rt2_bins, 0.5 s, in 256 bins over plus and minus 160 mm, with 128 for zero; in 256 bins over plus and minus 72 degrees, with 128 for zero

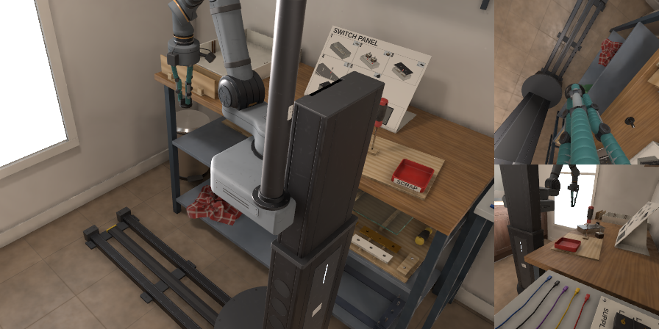R 519 -51 1008, 0 1 -100, 97 -25 0, 20. Base. Camera -543 791 1745, 54 -59 -60, -72 -70 5

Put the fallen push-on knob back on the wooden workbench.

0 101 34 117 128 128 117 254 128 128 128
